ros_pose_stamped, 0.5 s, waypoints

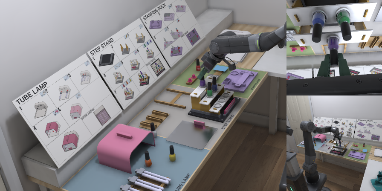R 577 -178 161, 57 -6 -82, 9 100 -1, 17. Base. Camera -8 1401 1063, 43 -75 -50, -89 -43 -12
pose: {position: {x: 0.5765, y: -0.1782, z: 0.1611}, orientation: {x: 0.044, y: 0.953, z: -0.017, w: 0.300}}
gripper: {position: 0.0166}
base: {forward: 0.0000, left: 0.0000, turn_left: 0.000}

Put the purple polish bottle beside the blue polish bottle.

pose: {position: {x: 0.5763, y: -0.1781, z: 0.1605}, orientation: {x: 0.045, y: 0.954, z: -0.012, w: 0.296}}
gripper: {position: 0.0316}
base: {forward: -0.0001, left: -0.0002, turn_left: 0.000}
